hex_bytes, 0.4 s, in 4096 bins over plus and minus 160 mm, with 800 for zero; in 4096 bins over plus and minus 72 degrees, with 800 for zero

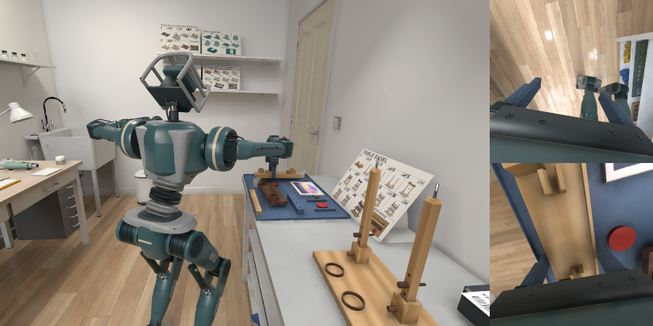R 182 473 1426, 0 100 0, 10 0 -99, 82. L -496 379 1406, 0 100 0, 94 0 -34, 110. Base. Camera 514, 1 28 96, 100 -3 0

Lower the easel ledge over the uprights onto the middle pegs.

7E69324678037FA8C7592800800800800800800000800800800
